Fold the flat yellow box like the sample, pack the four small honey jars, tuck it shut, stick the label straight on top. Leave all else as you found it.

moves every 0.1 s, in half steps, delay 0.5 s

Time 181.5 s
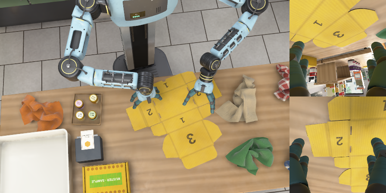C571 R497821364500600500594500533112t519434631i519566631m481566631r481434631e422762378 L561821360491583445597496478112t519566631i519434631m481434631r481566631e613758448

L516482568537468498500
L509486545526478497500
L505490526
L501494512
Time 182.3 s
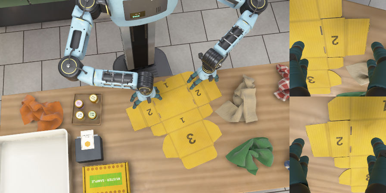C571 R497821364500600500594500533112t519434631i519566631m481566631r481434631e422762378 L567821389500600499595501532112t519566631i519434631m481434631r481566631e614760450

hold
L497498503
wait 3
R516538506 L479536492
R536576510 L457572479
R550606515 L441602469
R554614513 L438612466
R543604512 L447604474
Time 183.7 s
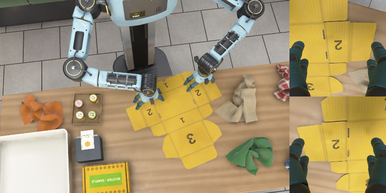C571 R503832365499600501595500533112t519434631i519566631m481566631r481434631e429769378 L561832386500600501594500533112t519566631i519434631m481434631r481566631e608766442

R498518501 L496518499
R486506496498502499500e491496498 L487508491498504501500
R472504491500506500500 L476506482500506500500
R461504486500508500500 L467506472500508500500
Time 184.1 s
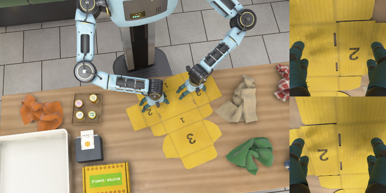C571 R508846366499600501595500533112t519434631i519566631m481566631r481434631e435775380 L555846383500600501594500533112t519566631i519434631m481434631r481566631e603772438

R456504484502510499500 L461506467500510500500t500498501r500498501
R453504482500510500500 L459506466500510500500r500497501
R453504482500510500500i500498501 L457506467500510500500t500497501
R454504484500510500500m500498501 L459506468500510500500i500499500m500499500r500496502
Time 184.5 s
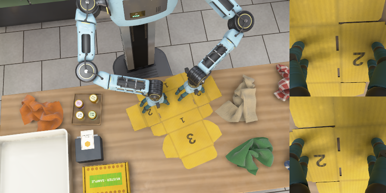C571 R507848366500600499595500532112t519434631i519567631m481567631r481434631e434775380 L554848382500600500595500532112t519567631i519434631m481435631r481568630e602773437

R456504486502510499500 L460506470500510500500
R466504489 L471506477r500496502
R479500493i500497501 L482504487t499497502r500495502
R489484497 L490488495e495488491
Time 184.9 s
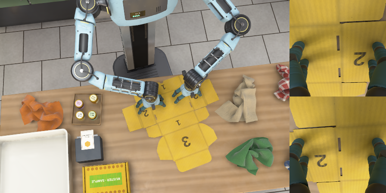C571 R501849363500600499596500527112t519434631i519567631m481567631r481434631e428774380 L548848377500600500596500527112t519568631i519434631m481435631r481568630e597774431

R496464499m500498501 L496466499
R498434501i500499500m500499500 L498436501m500499499
R499412502i500501500 L501410502t500500499m500500499r500500499
R499400504m500501499 L499400504t501502499m500501500r500502499
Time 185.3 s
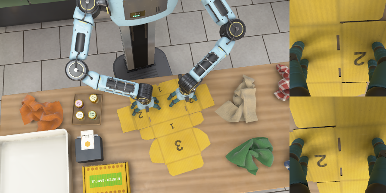C571 R495849361500600500597500523112t519434631i519567631m481567631r481434631e424773381 L543848372500600500597500523112t519567631i519434631m481434631r481568631e592775427

R499406504 L499406504
R499432502m500501500 L501434502
L501464502
hold
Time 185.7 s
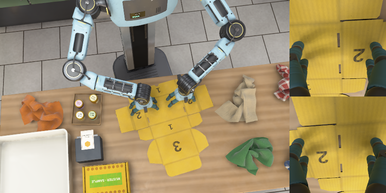C571 R494842360500600500597500522112t519434631i519565631m481565632r481434631e421770380 L542843372500600500597500523112t518564632i519433631m481433631r481563632e594771427

hold
hold
L499498502
hold
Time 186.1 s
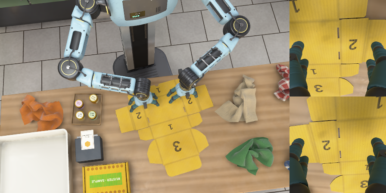C571 R494829361501600500597500522112t519434631i519566631m481566631r481434631e420766379 L542829372500600500597500523112t519566631i519433631m481434631r481565631e596767427

hold
hold
hold
hold
hold
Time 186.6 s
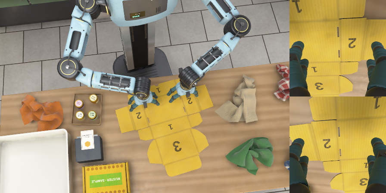C571 R494828361500600500597500522112t519434631i519566631m481566631r481434631e420766379 L542828372500600500597500523112t519566631i519433631m481434631r481566631e596766427

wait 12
R497508482500498494500t500506500i500494500m500494500r500506500e496500501 L513508488498500507500t500494500i500507500m500506500r500494500
R496518464502498487500t500512500i500488500m500488500r500512500e488502503 L528518475496498514500t500488500i500513500m500512500r500488500
R493526448505498480500t500512500m500489500r500512500 L537526464493496519500m500512500r500489500
R491528440506498477500t500511500i500490500m500489500r500511500 L543530461492496523500t500490499i500510499m500511499r500489499
R490528438505498476500t500511500i500490500m500489500r500511500 L542530459492496523500t500490500i500511500m500511500r500489500
R488528439503498476500t500511495i500490499m500489499r500511497 L545530460492498523500t500489497i500511497m500512495r500489497
R490528438503498476500t500511489i500490495m500490494r500511492 L543528461492496523500t500489490i500512491m500512489r500488490
R489530441504496478500t500516482i500489488m500488487r500514485 L543530461492496523500t500485484i500514485m500517482r500486484
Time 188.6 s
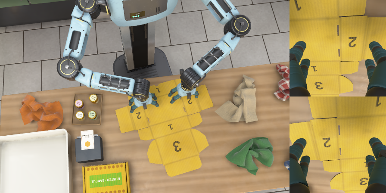C571 R494830357504600501597496523099t519443631i519558632m481559632r481442631e419766380 L544830370495600499597505523099t519558632i519442632m481442631r481558632e597768428

R491530440504496478500t500514485i500484482m500484482r500515483 L542530459492496523500t500485484i500515484m500514485r500485484
R491530440504496478500t500510490i500486484m500486485r500513486 L543532461492496523500t499489489i500512487m500511489r500488488
R490530438503498476500t500504496i500490489m500491490r500505494 L544530458492496521500t500497499i500506498m500505499r500494498
R491530440504498478500i500496495r500503496 L541532461493496521500t500498498i500503497m500502498r500498497
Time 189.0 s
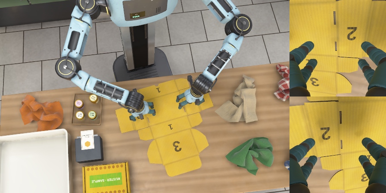C571 R493834347517598505595482524074t519457629i519547631m481546631r481455630e417769381 L551835362483598496595518524073t519544630i519455630m481456629r481545630e599771431

R491532448505498480500i500499500m500499500r500501500 L536532467493498519500t500496498i500507497m500506497r500494497
R495534460503498482500t500504498i500495499m500496499r500506498 L528534475494498514500t500489494i500515492m500515492r500485492
R497534474t500501499i500498499m500498499r500502499 L516532485t500499499i500502499m500501499r500498499
R497534488t500503499i500495497m500495497r500504498 L508532493t500503500i500496500m500495500r500504500
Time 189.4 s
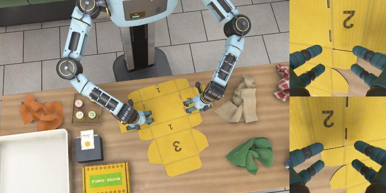C571 R492839337529595509592470526041t519473612i519530614m481529614r481471613e419772382 L557840356470595492592531525040t518528612i519471614m481472613r481528614e598774432

R497534497t500498501i500501499m500502499r500498500 L502532501m500492502
R498530501i500502500m500502500r500498500 L501530502i500495500e483506490
R501522502 L501522502
L499512502500500500500
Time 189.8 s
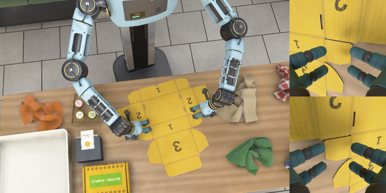C571 R491845329539591512588459526034t519475610i519526612m481525612r481475611e424776382 L563845350460591489588541525024t518521610i519481610m481481609r481519610e594777430

Lr500501500
hold
Lt500502501r500502501
hold
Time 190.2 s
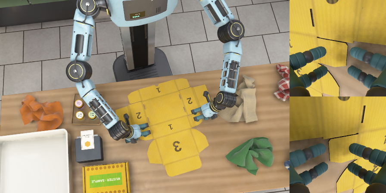C571 R491850328541591512587458526035t519474611i519525610m481525610r481474611e427778382 L563850349459591488587542525035t518526610i519474611m481474611r481525611e592779429

Lr500503502
R505498503t500499500 L496500501t500503502
R510496505r500499500 L492498500
R514496506 L487498498r500504502
